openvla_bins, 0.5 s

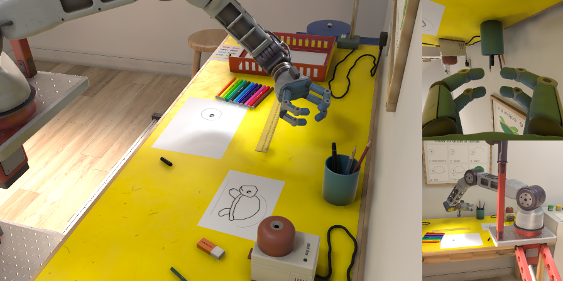R 248 -56 1068, 35 73 -59, 94 -26 24, 24, tips 18 -20 131, 18 20 131, -18 20 131, -18 -20 131. Camera 732, -6 -81 -58

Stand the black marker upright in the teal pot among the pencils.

128 126 129 128 128 128 49 128 128 128 128 128 128 128 128 128 128 128 128
